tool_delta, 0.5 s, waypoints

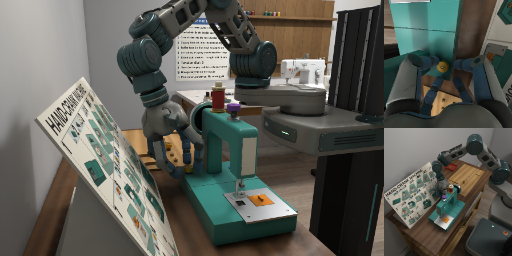R -25 264 650, 33 94 6, -87 27 42, 51, tips 0 -39 159, 30 0 157, 0 30 157, -29 0 157. Base. Camera 324, 0 26 97, 100 0 0

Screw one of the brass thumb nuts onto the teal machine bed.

R510509495500500501487t500516494i500500500m500500500r498500500 B500500500
